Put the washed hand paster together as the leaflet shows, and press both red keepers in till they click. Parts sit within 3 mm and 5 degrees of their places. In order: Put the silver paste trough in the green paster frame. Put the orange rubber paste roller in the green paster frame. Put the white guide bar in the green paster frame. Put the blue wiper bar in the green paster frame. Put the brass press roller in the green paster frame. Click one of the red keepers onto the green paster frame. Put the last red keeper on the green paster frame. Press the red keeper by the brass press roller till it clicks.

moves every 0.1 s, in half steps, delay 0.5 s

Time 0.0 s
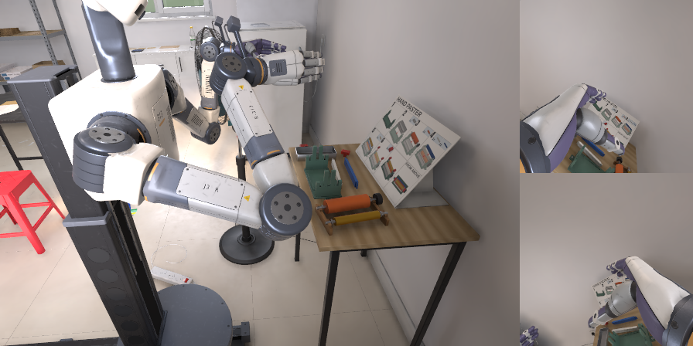C532 R523542456536522591593481468096t515488623i521606624m504606625r487607622l472604602e508591363 L510552527576528442436520426096t515512623i521394624m504394625r487393622l472396602e441626540

hold
R500494500 L500494500
R500482500e500482500 L500482500e500482500
R500464500e500464500 L500464500e500464500
R500448500e501450502 L500448500e501450502
R497444499e502448503 L499444498e504446507
R500446500e502448503 L500446500e503446508
R500452500e501452502 L500452500e501452502
R502458499e499456498 L501458502e498456497
R500466500e497462495 L500466500e495466489
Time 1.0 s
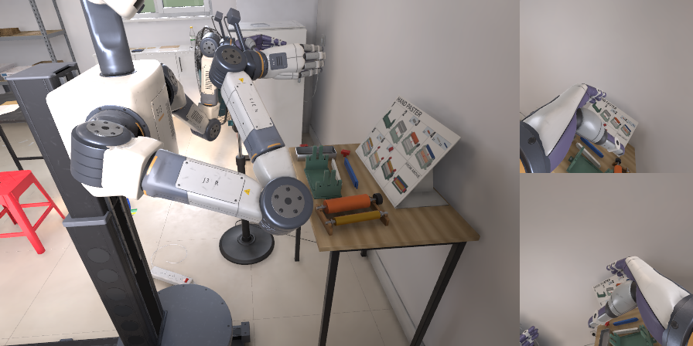C532 R523536456536522591593481468096t515488623i521606624m504606625r487607622l472604602e508585363 L510546527576528442436520426096t515512623i521394624m504394625r487393622l472396602e441620541

R500480500e497476495 Le494480487
hold
L500500500
hold
hold
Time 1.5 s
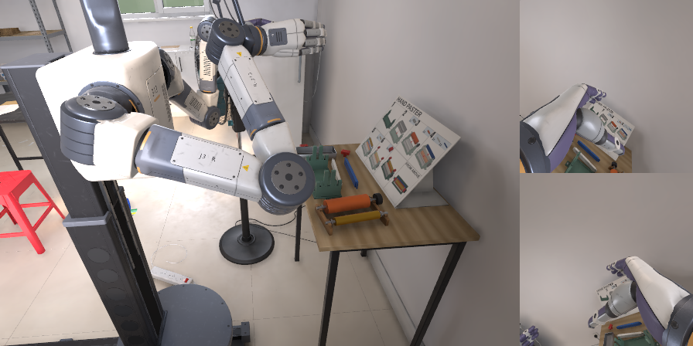C532 R523525456536522591593481468096t515488623i521606624m504606625r487607622l472604602e508574363 L510534527576528442436520426096t515512623i521394624m504394625r487393622l472396602e441608541

hold
B500500498
R500500500 L500500500 B500500493
B500500485
B500500476
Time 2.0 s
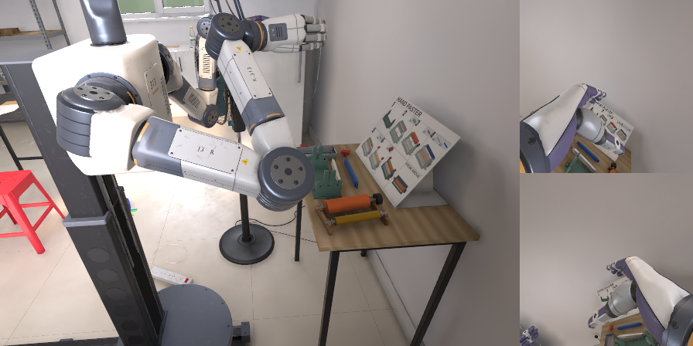C532 R523524456536522591593481468096t515488623i521606624m504606625r487607622l472604602e508573363 L510534527576528442436520426096t515512623i521394624m504394625r487393622l472396602e441608540

B500500468
B500500460
B500500452
B500500444
B500500438
B500500432
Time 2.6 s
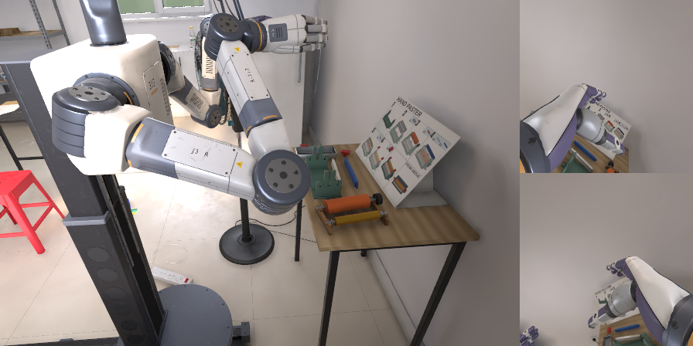C532 R524524450540522589591481463096t515488623i521606624m504606625r487607622l472604602e504573357 L515534522573528438432520429096t515512623i521394624m504394625r487393622l472396602e448608538

B500500427
B500500423
B500500420
B500500416
B500500415
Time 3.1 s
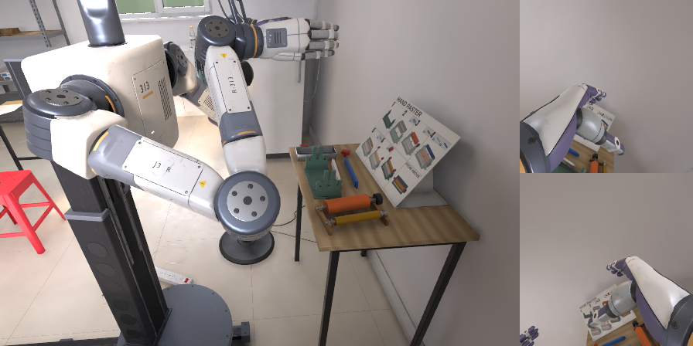C532 R526524427557522579582481446096t515488623i521606624m504606625r487607622l472604602e487573338 L531534499560528425420520444096t515512623i521394624m504394625r487393622l472396602e470608527

B500500414
B500500412
B500500414
B500500417
B500500419
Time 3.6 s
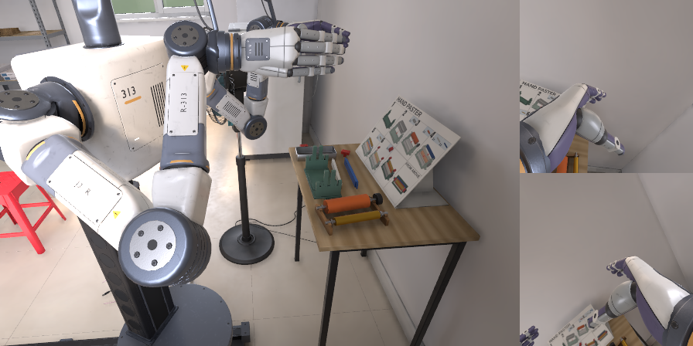C532 R521524393577522560564481425096t515488623i521606624m504606625r487607622l472604602e458573319 L547534461536528411407520469096t515512623i521394624m504394625r487393622l472396602e496608504

B500500423
B500500427
B500500432
B500500438
B500500444
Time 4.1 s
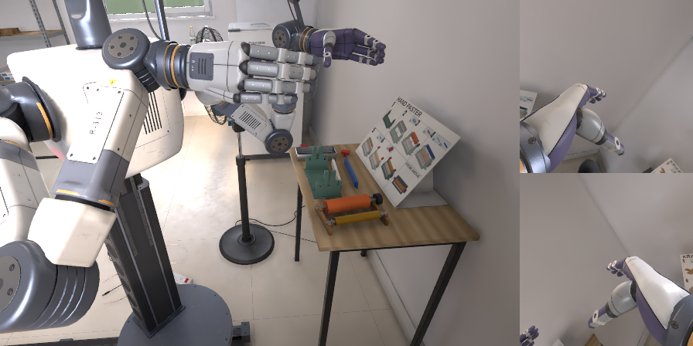C532 R505524359592522534538481409096t515488623i521606624m504606625r487607622l472604602e422573308 L550534416507528404402520499096t515512623i521394624m504394625r487393622l472396602e515608473

B500500452
B500500460
B500500467
B500500476
B500500485
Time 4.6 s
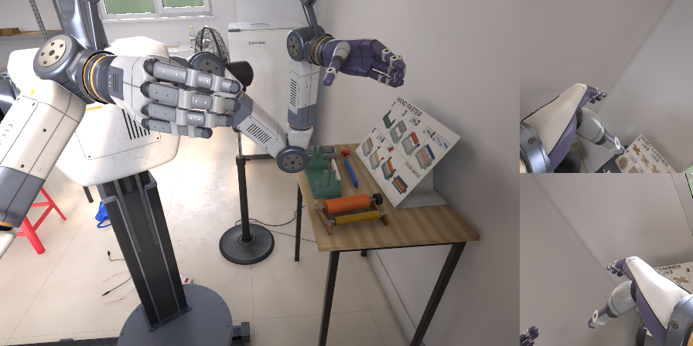C532 R485524337597522510514481403096t515488623i521606624m504606625r487607622l472604602e393573308 L543534381483528405405520523096t515512623i521394624m504394625r487393622l472396602e523608446

B500500493
hold
hold
hold
Lr500501500
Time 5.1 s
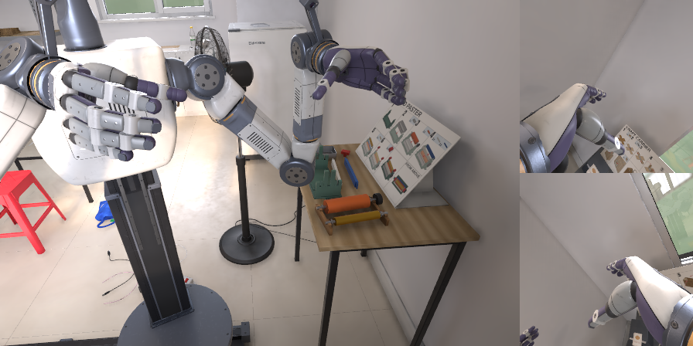C532 R473524328598522498502481402096t515488623i521606624m504606625r487607622l472604602e381573310 L536534365472528408408520535096t515512623i521394624m504394625r487393622l472396602e524608433

Li501500500m501500500r500518501l500505503
Li502500500r501547490l503533506
Li502500500m502500500r502562461l507560489
Lr502543450l507556460
Lr501516459l502528455
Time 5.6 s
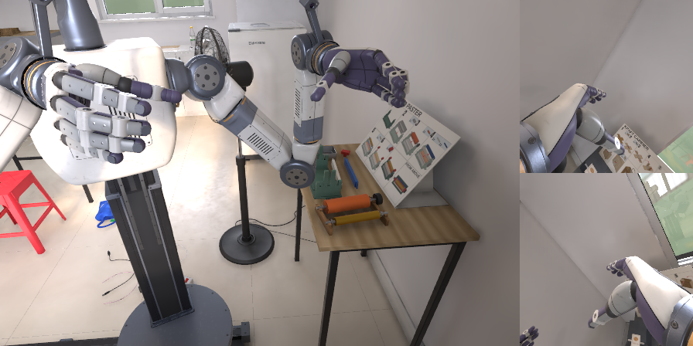C532 R473524328598522497501481402096t515488623i521606624m504606625r487607622l472604602e380573310 L535534364471528408409520535096t515512623i521394624m504394625r487393622l472396602e524608433

Lr501502481l501505473
hold
L501500502t500496501i500505501m500505500r500500497l501499495
L514504510500496500500
L530508521501490502500t500495501m500505500r500500499
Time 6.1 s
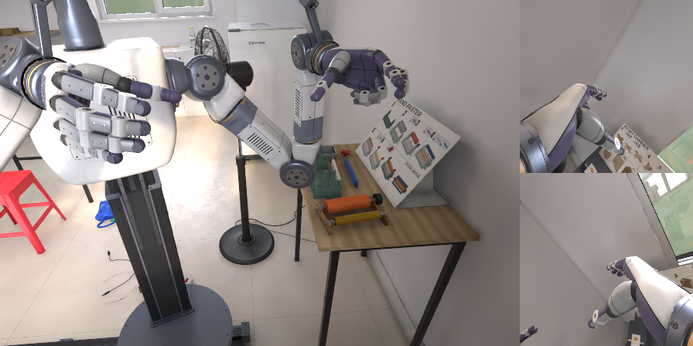C532 R473524328598522497501481402096t515488623i521606624m504606625r487607622l472604602e380573310 L535534364471528408409520535096t515512623i523394624m506394625r490460573l479462571e524608433

L557514537500480504500t500493502i500503501m500501501l500500499
L575520552502472506500t500499500i501500500m500501500
L588524560502468506500
L592524563502466506500
L592524563503466505500
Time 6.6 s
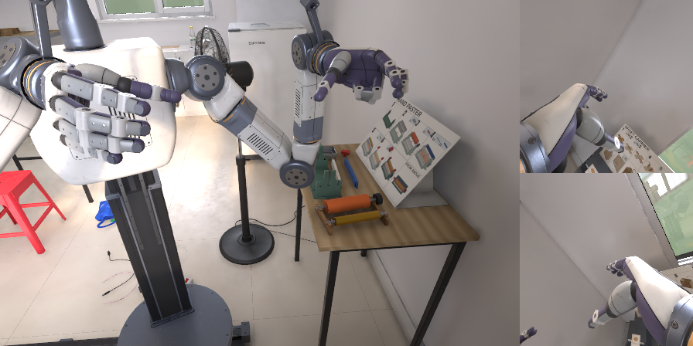C532 R473524327598522497501481402096t515488623i521606624m504606625r487607622l472604602e380573310 L538534366473528408408520533094t515508624i523399625m506399625r490460566l479461560e523608434

L591526566503466505500
L588528568504466507500
L584530570503466508500
L580532575504466507500
L575536578505466508500
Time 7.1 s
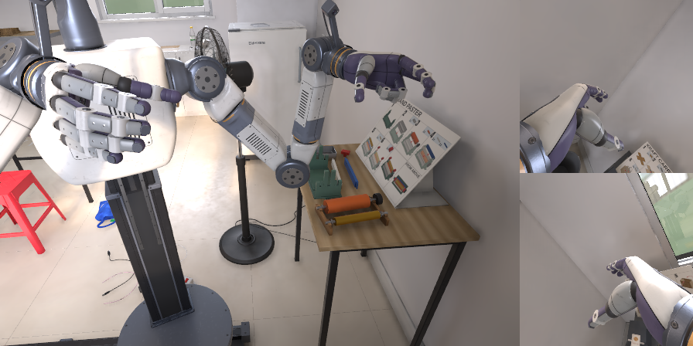C532 R473524328598522497501481402096t515488623i521606624m504606625r487607622l472604602e380573310 L559540380496528404401515508092t515507624i524400625m506400625r490460566l478461559e520611439

L570538581505466508500
L564540583505468508500
L559542586508468509500
L554546589509470511500
L548546591509470511500
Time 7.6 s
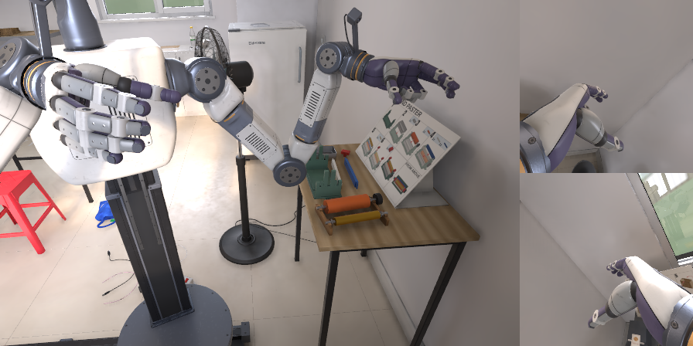C532 R473524328598522497501481402096t515488623i521606624m504606625r487607622l472604602e380573310 L581547397521532408402509481092t515507624i524400625m506400625r490460566l479461559e517613443

L544548593508470509500
L540548593509470511500
L535552596509472511500
L529552598510472512500e484504527
L523554597510472512500e482504528
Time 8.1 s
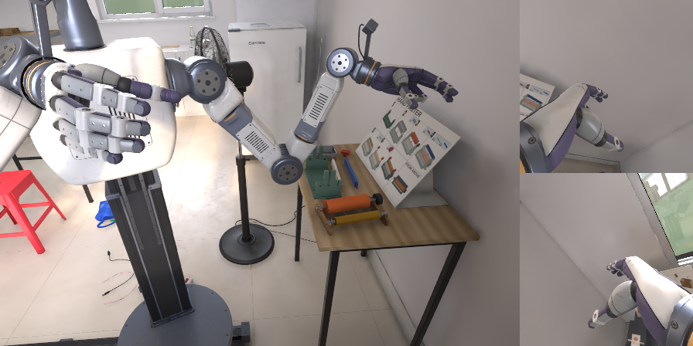C532 R473524328598522497501481402096t515488623i521606624m504606625r487607622l472604602e380573310 L596558419541540418410503457092t515507624i524400625m506400625r490460566l478461559e514614448

L520554599511472514500e484504527
L514554597510472515500e484504524
L507554597510474515500
L501556599510474515500
L496556599511476514500
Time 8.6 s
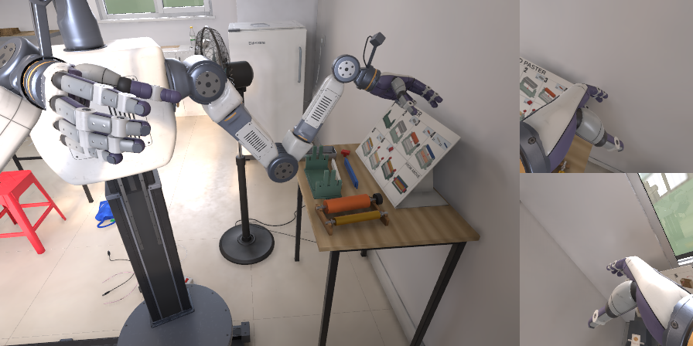C532 R473524328598522497501481402096t515488623i521606624m504606625r487607622l472604602e380573310 L604571443554550433422500437092t515507624i524400625m506400625r490460566l479461559e511615454

L492556600512476516500
L486558598511476517500
L483558596511476517500e478502528
L477558595511476517500
L473556593511478517500
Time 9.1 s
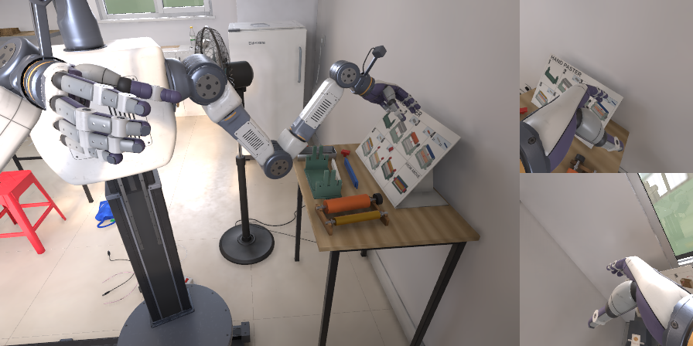C532 R473524328598522497501481402096t515488623i521606624m504606625r487607622l472604602e380573310 L606585468560562450438497422092t515507624i524400625m506400625r490460566l479461559e507616459

L468558591509478518500
L462560590510480520500
L460562587508480521500
L455560585508480521500e468502525
L452562582507480519500e467502523
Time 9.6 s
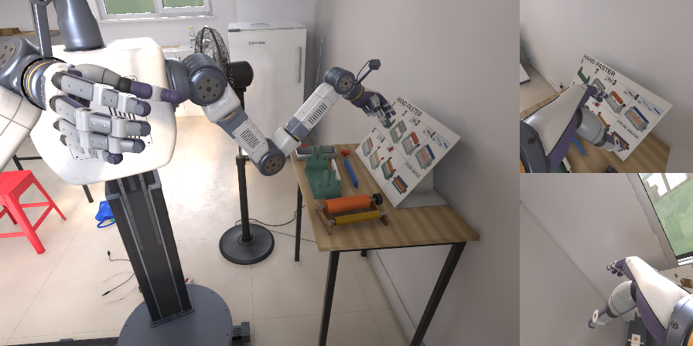C532 R473524328598522497501481402096t515488623i521606624m504606625r487607622l472604602e380573310 L601599492558574468455497411092t515507624i524400625m506400625r490460566l479461559e501617465

L447562581507482519500
L445562577507482519500
L441562575507484519500
L438562574508484521500
L434562572506484520500
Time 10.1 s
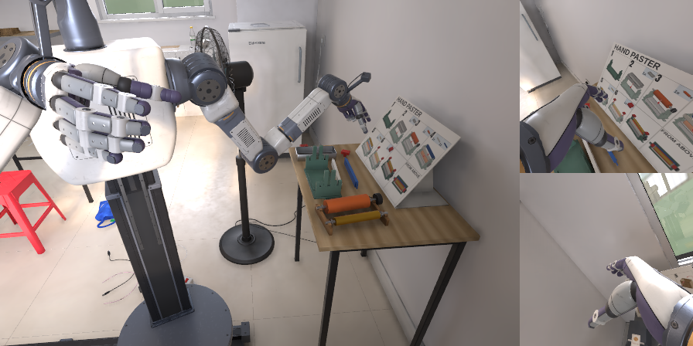C532 R473524328598522497501481402096t515488623i521606624m504606625r487607622l472604602e380573310 L591615514549585482471497404092t515507624i524400625m506400625r490460566l479461559e494617470

L433562570506484520500
L435562569506484520500e470498519
L435562569506484520500e472494523
L436562571506484520500
L443562564506486517500
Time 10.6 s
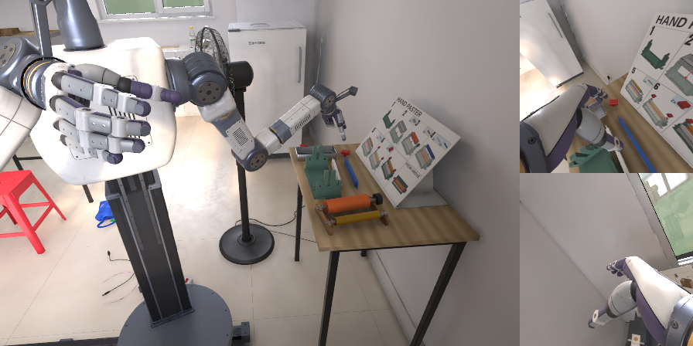C532 R473524328598522497501481402096t515488623i521606624m504606625r487607622l472604602e380573310 L576630533536593493485499401092t515507624i524400625m506400625r490460566l479461559e487618474

L455558552504488514500
L474548530504492510500
L491536513
L503520501
hold
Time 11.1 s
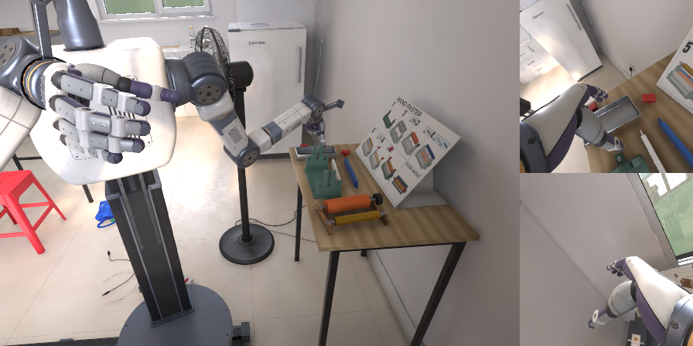C532 R473524328598522497501481402096t515488623i521606624m504606625r487607622l472604602e380573310 L560646550521598501498501400092t515507624i524400625m506400625r490460566l479461559e481617479

hold
hold
L503514501
L506526501499500498500
L507536500
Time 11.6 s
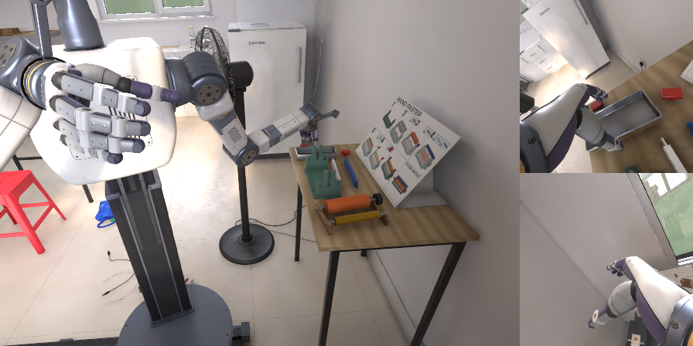C532 R473524328598522497501481402096t515488623i521606624m504606625r487607622l472604602e380573310 L556653554517599503501503400092t515507624i524400625m506400625r490460566l479461559e481617479

L507532500
L504526500
L503518501
hold
L500504500
hold
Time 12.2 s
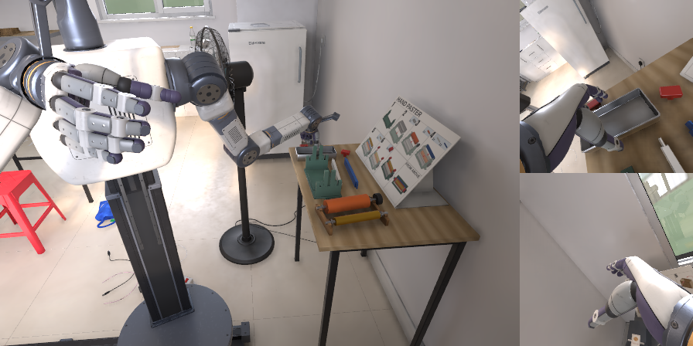C532 R473524328598522497501481402096t515488623i521606624m504606625r487607622l472604602e380573310 L557658554518598502501502400092t515507624i524400625m506400625r490460566l479461559e482617478

Lt500494500i500505500m500505500
hold
Lt500495500i500505500m500505500
Lt500494500i500505500m500505500
Lt500494500i500505500m500505500
Lt500494500i500505500m500505500
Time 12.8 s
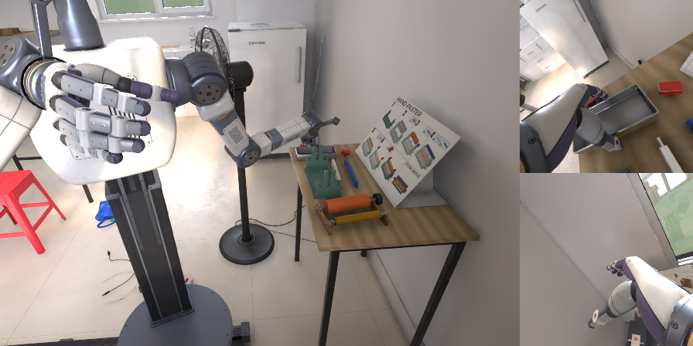C532 R473524328598522497501481402096t515488623i521606624m504606625r487607622l472604602e380573310 L558661555518598503501502400092t515507624i524400625m506400625r490460566l479461559e483617478

Lt499500500i499500500m500505500
Lt500496500i500501500m500501500
Lt500489501i500504501m500503500r500500498l500500498
Lt501483500i500507500m500506499r500500497l501500497
L500490500t501484500i499508500r500500497
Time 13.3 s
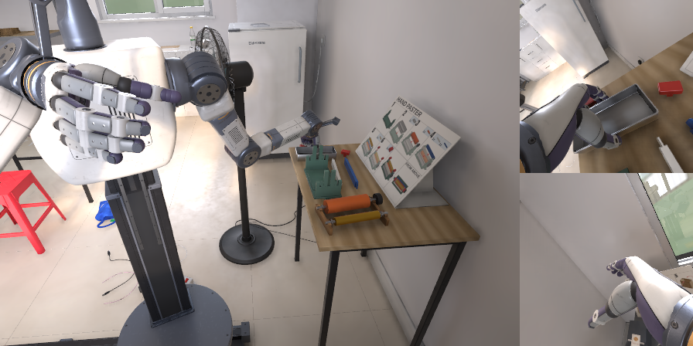C532 R473524328598522497501481402096t515488623i521606624m504606625r487607622l472604602e380573310 L558661555518598503501502400073t515497624i524409625m506409625r490460566l479461559e483617478

L500474500m500508499r500500497l501499497
L501442502r500500497
L501412502r500500497l500500498
L500390496500504500500m500507500r500500497l500500498
L499388484500514500500
L499404472500524500500r500499498l500499498
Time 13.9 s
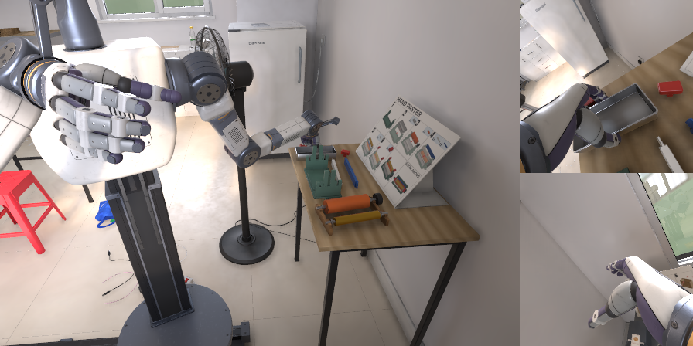C532 R473524328598522497501481402096t515488623i521606624m504606625r487607622l472604602e380573310 L558660554518598502501502400071t515496624i524409625m506409625r490460562l479460556e482617478

L499428461500532500500
L497452454500538500500
L498468452500540500500r500499499l500499499
L499478453500540500500
L499484453500542500500e462500507
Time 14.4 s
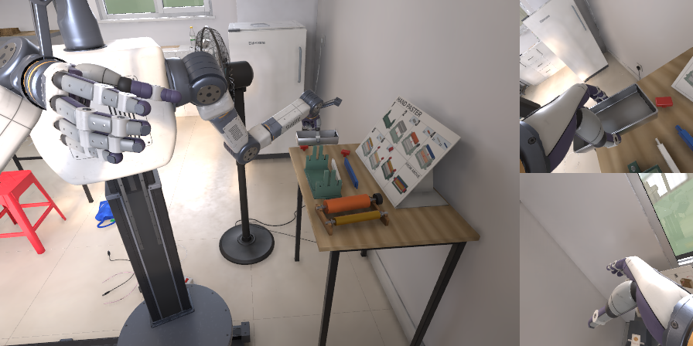C532 R473524328598522497501481402096t515488623i521606624m504606625r487607622l472604602e380573310 L558637552518598501493503400071t515496624i523409625m506409625r490460558l479460553e481615482

L497488454500540500500t500485500r499499499l500500499e462498507
L497490454500540500500
L499492453499540498500
L499494453497540499500
L499494453498540501500
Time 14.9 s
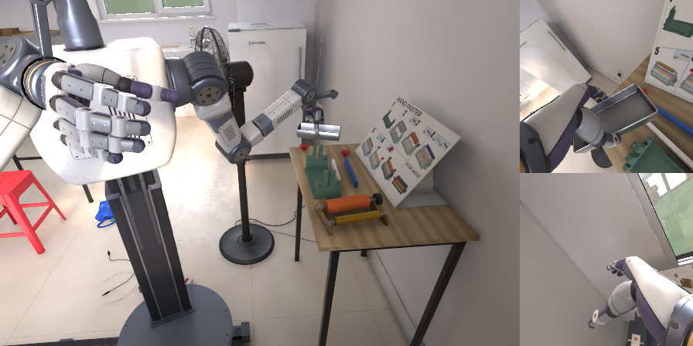C532 R473524328598522497501481402096t515488623i521606624m504606625r487607622l472604602e380573310 L558628540517598496462503408071t515496624i523409625m506409625r490459557l478458551e473615483

L499496453500540500500
L499496453500540500500
L499496453499540498500
L499496453500540500500
L498498452500540500500
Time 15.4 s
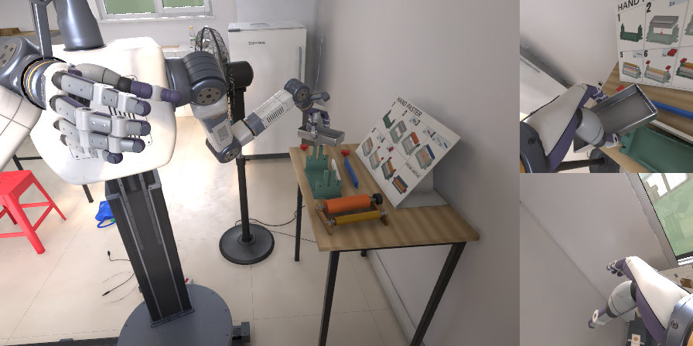C532 R473524328598522497501481402096t515488623i521606624m504606625r487607622l472604602e380573310 L557627529515598490433503426071t515496625i523410625m506409625r490458556l478458551e465615484

L499496453500540500500
L499496453497540499500
L497496454498540501500
L498498452500540500500
L498500456500536500500
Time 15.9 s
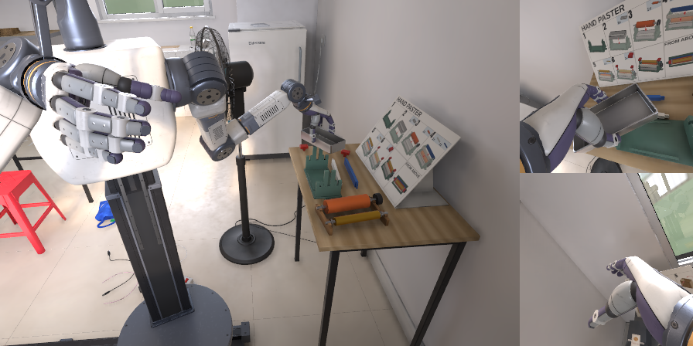C532 R473524328598522497501481402096t515488623i521606624m504606625r487607622l472604602e380573310 L557626517511598486412503453071t515496625i523410625m506409625r490458556l478458551e460614486

L500508462499530498500
L498516475500522500500
L500522488
L501520497498504501500
hold
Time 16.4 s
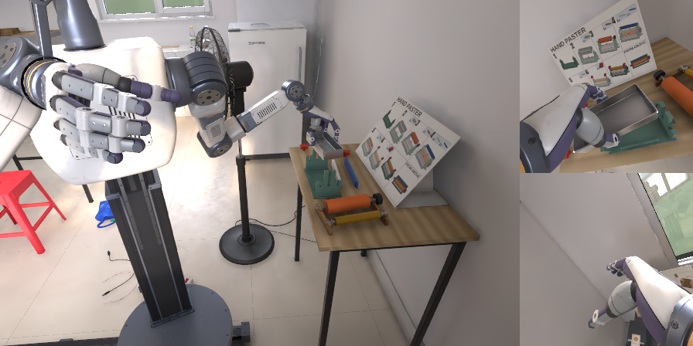C532 R473524328598522497501481402096t515488623i521606624m504606625r487607622l472604602e380573310 L556626506506598484401503484071t515496625i523410625m506409625r490458556l478458551e458612488

L500502500
Lt502485500r500499500
hold
L500500500
L500504500501500502500
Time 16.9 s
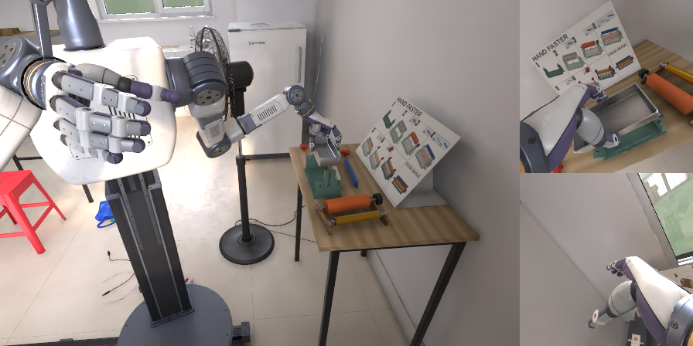C532 R473524328598522497501481402096t515488623i521606624m504606625r487607622l472604602e380573310 L556630502504598482400503494071t515496625i523410625m506409625r490458556l478458551e458612487

L500510500
L500514500501500502500
L500520500
L502534499
L500552500
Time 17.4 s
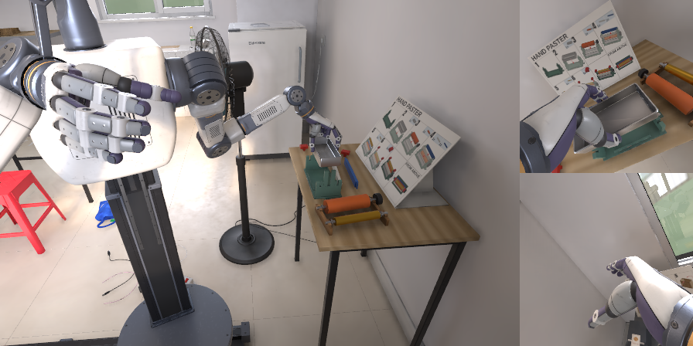C532 R473524328598522497501481402096t515488623i521606624m504606625r487607622l472604602e380573310 L556630502504598482400503494071t516496625i523410625m506410625r490457556l478458551e458612487

L499566498e496522472
L500572500
L499570498t500485500
L500562500
L498550501
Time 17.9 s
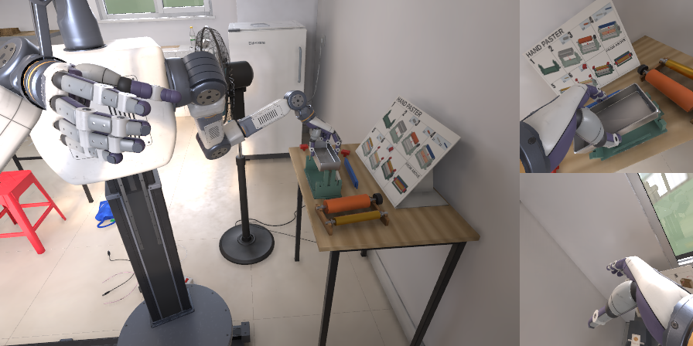C532 R473524328598522497501481402096t515488623i521606624m504606625r487607622l472604602e380573310 L556637502503598483400502494071t516496625i523409625m506410625r490457556l478458551e457614485

L500540500
L500530500
L500522500
L497514499
L497508499
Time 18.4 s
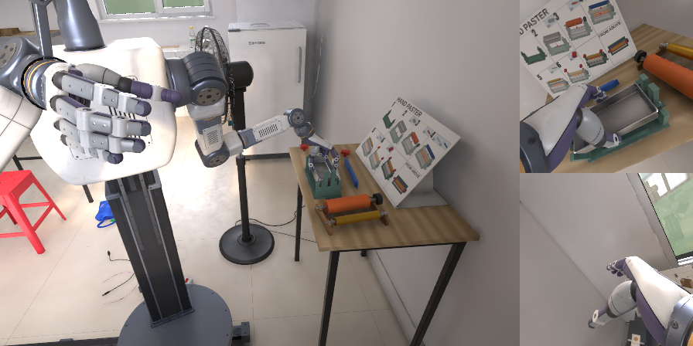C532 R473524328598522497501481402096t515488623i521606624m504606625r487607622l472604602e380573310 L556653502503598483400502494071t516496625i523410625m506410625r490457556l478458551e456618480

L500504500
L503502501
hold
L500500500
hold
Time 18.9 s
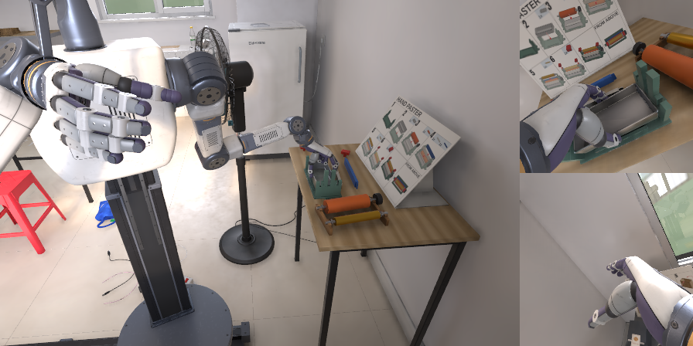C532 R473524328598522497501481402096t515488623i521606624m504606625r487607622l472604602e380573310 L556659502503598483400502494071t516496625i523410625m506410625r490457556l478458551e456619478

hold
L500500500t500492500i500504500m500504500
Lt501500500i500500501m500501500
Lt500502500i500498500m500498500
Lt500504500i500496500m500496500
Lt500506500i500494500m500493500r500501502l500501501
Lt500505500m500495500r500502504l501503503
Li500498500r500501503l501502505
Lt499501500r500501506
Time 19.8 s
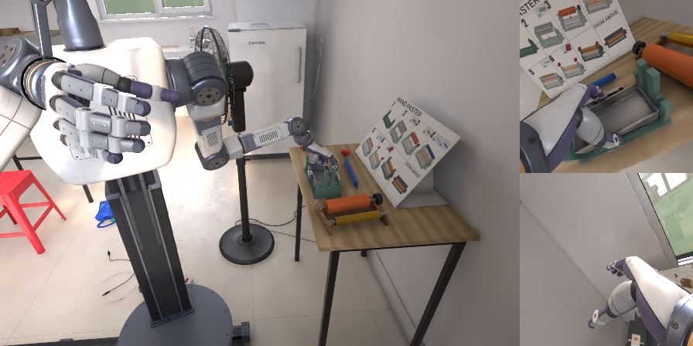C532 R473524328598522497501481402096t515488623i521606624m504606625r487607622l472604602e380573310 L556659502503598483400502494074t516498624i524408626m506409625r490457556l478458551e456619478

L500490500
L500470500r500501505l500499503
L499440498500496500500r500500502
L500412493500492500500r500500502l500500502
L500406486499484498500t500488500i500511500m500512500l501501502e500496504
